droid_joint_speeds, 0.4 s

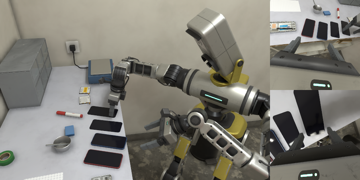R joints -34 78 53 131 -96 112 95, 286 -419 32, 8 -16 -98, -91 -42 0, 79. L joints 78 15 -66 111 -120 64 29, 420 -136 117, 36 -74 -57, -90 -44 0, 92. Torso joints 286. Camera 936 186 741, -67 -49 -56, -59 81 0

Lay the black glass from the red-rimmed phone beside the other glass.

[-0.28, 0.12, 0.63, -0.01, -0.29, 0.11, -0.48, 0.18, 0.00, 0.00, 0.00, 0.00, 0.00, 0.00, 0.00, 0.16, 0.002]
